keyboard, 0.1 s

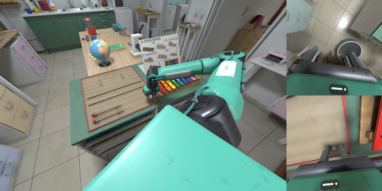R 56 559 471, 0 100 0, 92 0 40, 32. L -589 261 -132, 0 100 0, 69 0 72, 110. Base. Head -46 48. Camera 579, 0 75 67, 100 0 0

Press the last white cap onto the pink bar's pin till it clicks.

R> f2
